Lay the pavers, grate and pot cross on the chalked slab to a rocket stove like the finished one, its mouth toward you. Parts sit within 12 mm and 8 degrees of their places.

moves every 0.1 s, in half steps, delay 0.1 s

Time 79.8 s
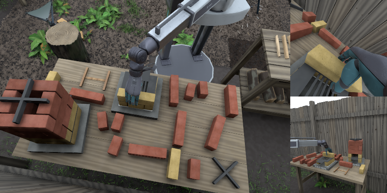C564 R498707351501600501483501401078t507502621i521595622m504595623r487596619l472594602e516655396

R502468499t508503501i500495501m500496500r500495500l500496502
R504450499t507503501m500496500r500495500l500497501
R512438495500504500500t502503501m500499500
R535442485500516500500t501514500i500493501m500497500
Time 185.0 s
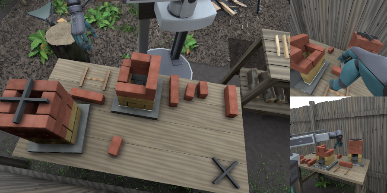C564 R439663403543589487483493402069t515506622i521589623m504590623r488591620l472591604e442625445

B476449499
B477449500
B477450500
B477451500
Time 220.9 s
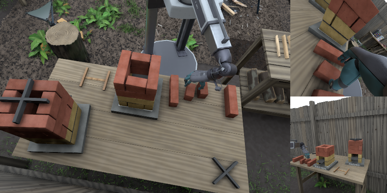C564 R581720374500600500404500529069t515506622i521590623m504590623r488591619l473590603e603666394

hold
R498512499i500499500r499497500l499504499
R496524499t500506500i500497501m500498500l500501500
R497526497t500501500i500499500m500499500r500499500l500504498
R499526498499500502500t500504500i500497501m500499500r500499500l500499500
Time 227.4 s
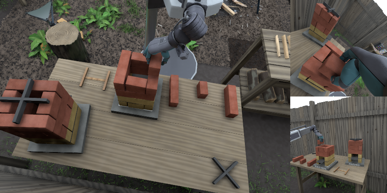C564 R518653366500600500401500516045t514516622i520576623m504576623r487576619l472576607e551610389

R500520500499500498500
R500522500
R499520502
R499514502
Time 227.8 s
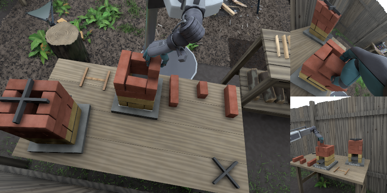C564 R518658366501600499401501516045t514516622i520576623m504576623r487576619l472576607e551613390

R500508500
R501502498498502499500
hold
R500498500500500500500t501526493i501486498l499499501
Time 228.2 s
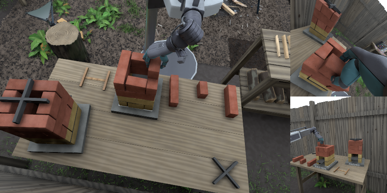C564 R518660367501600498401501517045t514516622i520576623m504576623r487576619l472576607e551615390

hold
Rt497502499i500508500m500507500r500507500l500506499
Rt495494500i498511500m500511501r500511500l502504499
Ri497511499m500511501r501511500l502504499
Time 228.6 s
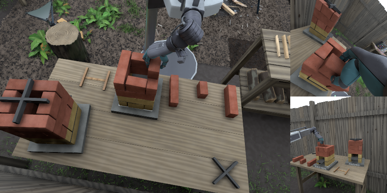C564 R518660367501600499401501517048t514516622i521579623m504579623r487580619l472580607e551615390

R499502498t498494500i498511499m500511501r500511500l503504499
Rt499494500i501507499m500510500l501504499
Rt499493500i502503500m500507499r500505500l500505499
Rt498493500i502503500r500503500l498505499
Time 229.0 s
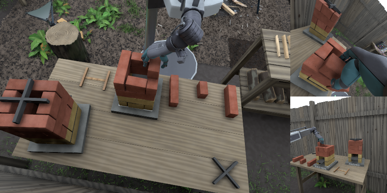C564 R518660366501600499401501517069t510509622i520592622m504593624r487592619l475584606e551615390

Rt498494500r500503500l498505498
Rl498506498
Rl499506498
Rl499505498
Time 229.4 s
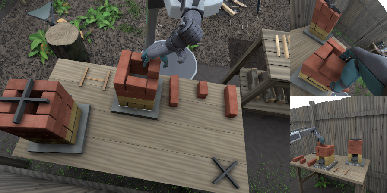C564 R518660366501600499401501517078t508502622i521594622m504595623r487595619l472591604e551615390

hold
hold
R500486500t507503500i500497501m500496500r500495500l500496501
R502470501i500495501m500495500
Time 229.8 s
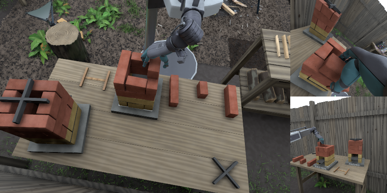C564 R518660367501600499401501517079t508501622i521594622m504595623r487595619l472595602e551615390

R504454499t506503500m500495500l500498501
R511440497t502503500m500499500l500499501
R541442495t501512500i500495501m500497500
R573456494t500501500i500499500m500499500l500502499
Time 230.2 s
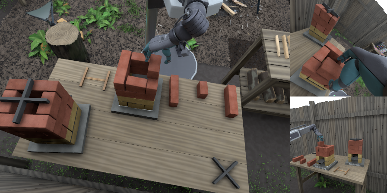C564 R520649367501600499401501517070t515505622i521589623m504591623r488591619l472591604e552607390

R593486494t500503500i500498500m500497500l500501500
R600516493t500495500i500502500m501500500l500499500
R600536493502498499500i500502500m500501500
R598546493m500501500
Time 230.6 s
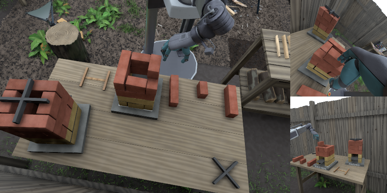C564 R540648365500600499401501517066t515508622i521588623m504589623r488591619l472591604e568604389

R593550494
R591552493500500500500
R591554493
R589554494
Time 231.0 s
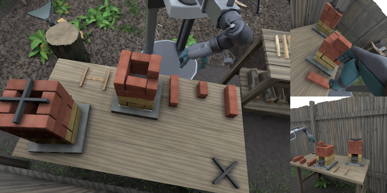C564 R562659364500600499401500516069t515506622i521589623m504589623r488591619l472590604e586613388

R589554494
R589554494501498498500
R589552494
R590554493
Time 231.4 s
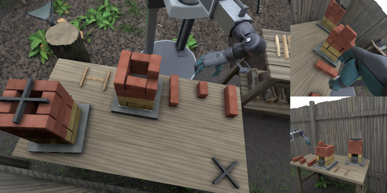C564 R582671363500600499401500515069t515506622i521589623m504589623r488591619l472590604e603623387

R590554493
R591554495
R589552494
R589552494
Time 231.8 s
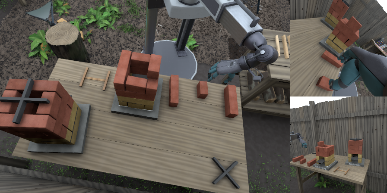C564 R603683362500600499401500515069t515506622i521589623m504589623r488591619l472590604e620634386

R589554494
R589554494502498499500
R589554494
R589556494
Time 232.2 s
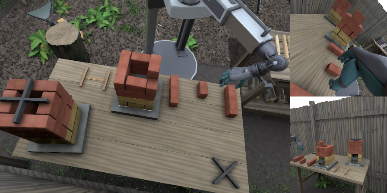C564 R623695361500600500401500515069t515506622i521589623m504589623r488591619l472590604e638644384

R583562493
R576568495
R559570496
R538566497
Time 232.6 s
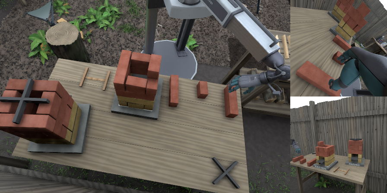C564 R641710360500600500401500515069t515506622i521589623m504589623r488591619l472590604e655656382

R517554499
R504540499500500500500
R498520499
R498504499
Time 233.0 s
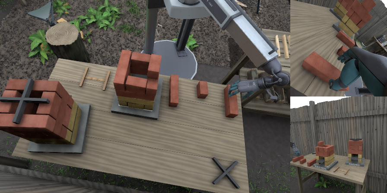C564 R645721360500600500401500515069t515506622i521589623m504589623r488591619l472590604e660666381

hold
hold
R497524497t500502500i500499500m500498500r500497500l500505498
R495546494t500505500i500495500m500495500r500494500l500502499
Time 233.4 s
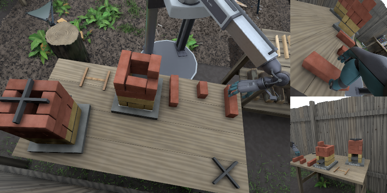C564 R645721360500600500401500515069t515506622i521589623m504589623r488591619l472590603e660667381

R495550494i500495500m500495500r500494500l500502499
R497544495i500494500m500495500r500494500l500502499
R499534498i500494500m500495500r500494500l500504499
R498526499t500501500i500494500m500495500r500494500
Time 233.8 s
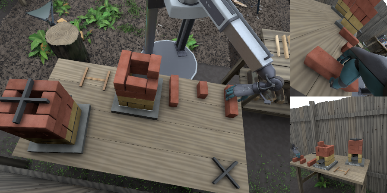C564 R644732359500600500401500515058t515511622i521583623m504584623r488583619l472594602e660676380

R498516499t500502500i500494500m500495500r500495500
R498510499t500502500i500494500m500495500r500495500l500498501
Rt500503500i500499500m500495500r500500501l500497502
Rt500503500i500501500m500501500r500501500l500496502
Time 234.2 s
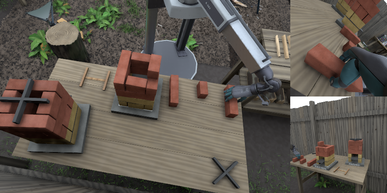C564 R644735360500600500401500515050t515513622i521578623m504578623r488578619l472595602e660680380

Rt500503500m500501500l500496502
Rt500503500l500496502
Rt500503500l500496502
Rt499500500l500496501
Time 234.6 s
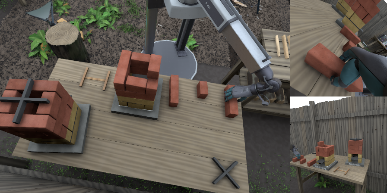C564 R644735359500600500401500515049t515516622i521579623m504579623r488579619l472590604e660680380

Rt500510498i500493500m500496499r500499500l500494502
Rt502524494i500486499m500492499r500497500l500492502
Rt503533489i499480497m500489497r500495500l500490502
Rl500491502
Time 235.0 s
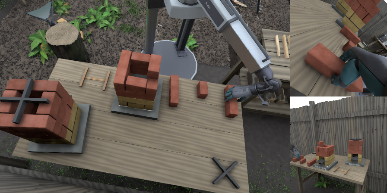C564 R644735359500600500401500515045t515518622i521578623m504578623r487579619l472582606e660680380

R498498499t503532489i499480497m501488497r500495499l500493501
R498486499l500496501
R498470499t503533489l501498500
R494448500498500499500t503534488m500490498l501497500
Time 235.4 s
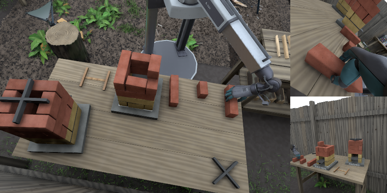C564 R644734359500600500401500514044t517517622i521577623m504577623r487577619l472576607e659679380

R487426502498496499500t501534488l501500500
R473402507500492500500
R460394509500488500500l500499500
R447398512500486500500l499500500
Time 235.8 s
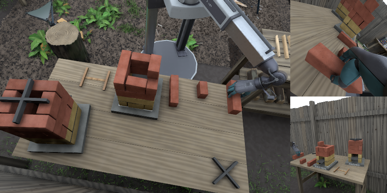C564 R641718360500600500400500510044t517517622i520577623m504577623r487576619l473577607e657667382

R440406514500482500500
R435410517500480500500t500534488l500499500
R429416517500480500500
R426422518500478500500r501497500l500497500
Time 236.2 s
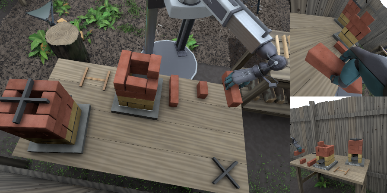C564 R627699364501600500400501496044t516518622i520577623m504577623r487576619l472576607e644650390

R424424518500476500500
R422428517499476502500
R418430518499476502500
R420432519500474500500
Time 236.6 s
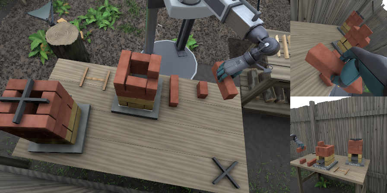C564 R610684368501600500403501477044t516517622i520577623m504577623r488576619l472575607e628637399

R417430520500474500500
R418430518499476502500
R418430518499474502500
R416430515500474500500
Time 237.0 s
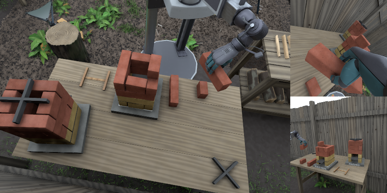C564 R592670372500600500409500459044t516517622i520577623m504577623r488576619l472575607e611626409

R416430515498474499500
R419432514498474499500t499534488r500497500l501499500
R419432512500476500500
R418432512499476502500
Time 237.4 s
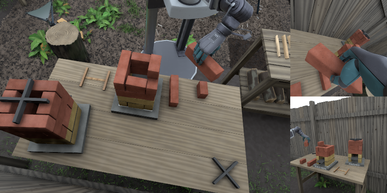C564 R574656375501600500419501441044t516517622i520577623m504577623r488577619l472576607e592615418

R415434513499474502500
R415436515499474502500
R414438517500474500500
R413442519500474500500
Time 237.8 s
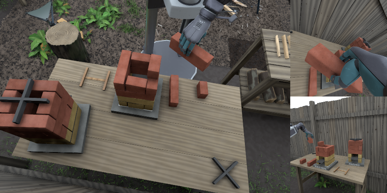C564 R555643378501600500433500426044t515517622i520577623m504577623r488577619l472576607e574604424

R410444522499472502500
R409448526499472502500i501481497r500496499l499498501
R409454528500472500500
R407462527500470500500
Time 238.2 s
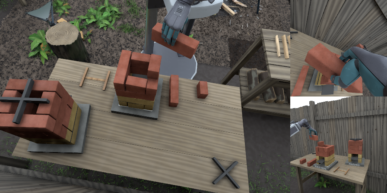C564 R535633384501600499450500413044t515517622i521577623m504577623r488577619l472577607e554596430

R405474527499470502500l500496500
R407494527499470502500
R411516526500470500500
R426546520500476500500r500497500l500499500
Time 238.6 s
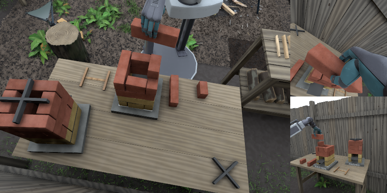C564 R514631390501600499472500404044t515517622i522576623m504577623r487577619l472576607e532592436

R448570514501482502500
R471578508501490502500
R486568504500496500500
R496550501500498500500
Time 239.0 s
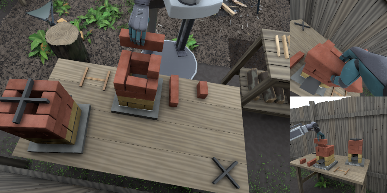C564 R503647393501600499483500401044t515517622i522576623m504577623r487577619l472577607e519605439

R500532500
R502512501
hold
hold
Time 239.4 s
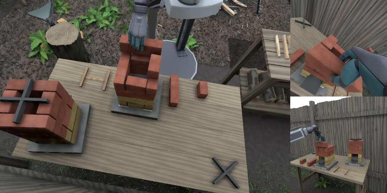C564 R502655394501600499484500401044t515517622i522576623m504577623r487577619l472577607e518613440

R503498488501500502500
R504508478
R505510476501500502500
R506508479
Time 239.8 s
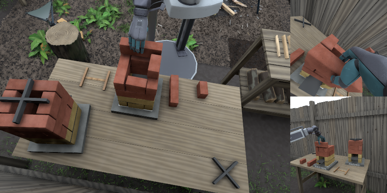C564 R503657391500600500484500401044t515517622i522576623m504577623r487577619l472577607e518614438

R504504487
R502500492
Rt502534488i499482497r500496499l500497501
hold
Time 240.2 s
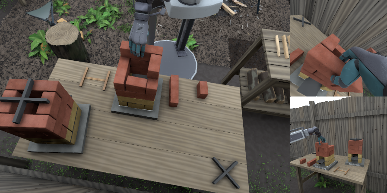C564 R503660388500600500484500401044t515517622i522576623m504577623r487577619l472577607e519616435

hold
hold
hold
R504492499
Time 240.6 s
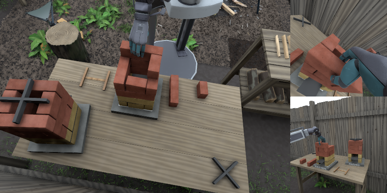C564 R503659388499600500484500401044t516517622i521577623m504577623r487576619l472576608e519616435

hold
hold
hold
Rt494493500i500508500m500512501r500514500l500508498
Rt494491500i500514499m500514501r501514500l502509498
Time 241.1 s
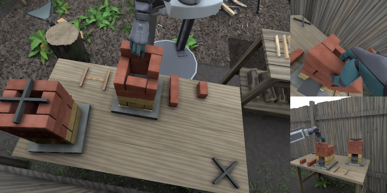C564 R503659388499600500484500401045t516517622i521577623m504577623r487577619l472576608e519616435

Rt494491500i499514499m501514501r501514500l503509498
R501506498t497491499i499511498m500513499r500510499l501508497
Rt498491499i500504500m500507499r499506500l499508497
Rt498492499i501502500m500503499l497508497
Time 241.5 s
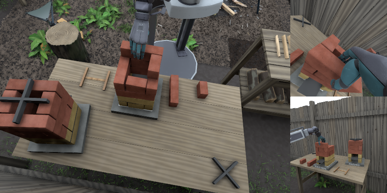C564 R504659388499600500484500401072t510507622i520592622m504594624r488594619l474588604e519616435

Rt499496499i501500500
Rt499499500i500502500
hold
hold
hold
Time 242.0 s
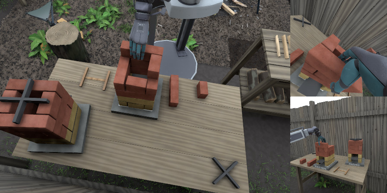C564 R504659388499600500484500401079t508501622i521595622m504595623r487596619l472595602e519616435

hold
hold
R501502498
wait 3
R501486496t507502501i500497501m500497500r500495500l501497501
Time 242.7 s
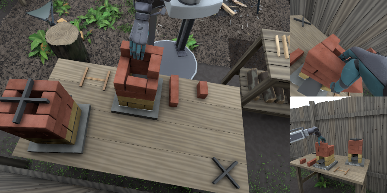C564 R504660388500600500484500401079t508501622i521595622m504595623r487596619l471595602e519616435

R501470496t507504500i500495501m500495500r500494500l501496502
R501452498
R506438495500504500500t502500500i500499500m499500500
R519422491500510500500t501508500i500495501m500497500
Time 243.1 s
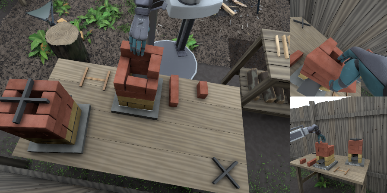C564 R504651388499600500484500401071t514505622i521590623m504591623r487590619l473591604e519611435

R537416486500518500500t500499500i500499500m500499500
R557442481500526500500t500501500i500498500
R574476475502534501500t500498500i500502500
R580504475500536500500t500499500i500501500
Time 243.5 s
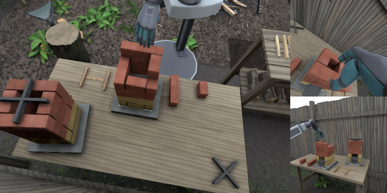C564 R513637385499600500468500405068t515506622i521588623m504590623r487590619l473591604e528598432

R582522474500536500500
R582536474500536500500
R584542474500536500500
R587548479500536500500
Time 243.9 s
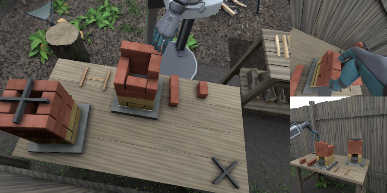C564 R532642380499600500442500418069t515506622i521589623m504590623r487590619l473591604e549602427

R589554482500536500500
R585554485498536499500
R586556489498536499500
R587560494501534498500
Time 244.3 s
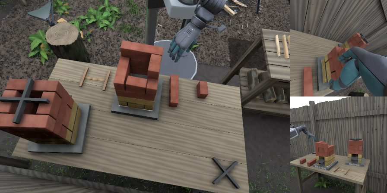C564 R551654377499600500422499437069t515506622i521589623m504590623r487590619l473591604e570611421

R586562498501534498500
R583562501501536498500
R582564505501536498500
R579568506500534500500
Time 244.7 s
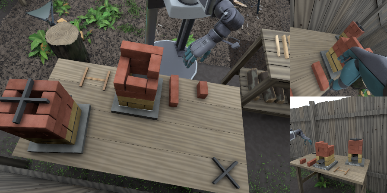C564 R570668377499600500408499461069t515506622i521589623m504590623r487590619l473591604e589622416

R576572505500532500500
R570576502501532498500
R566578500501530498500
R561582499501528498500
